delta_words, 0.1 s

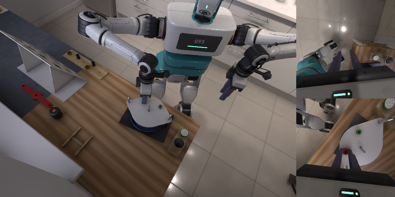R 40 724 455, 0 100 0, -2 0 -100, 24. L 425 650 457, 0 100 0, -32 0 -95, 34. Base. Camera 1647, 7 84 54, 100 -8 0

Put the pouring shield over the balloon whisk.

R down 1 tipaway 0 open 21 L right 0 B500500500
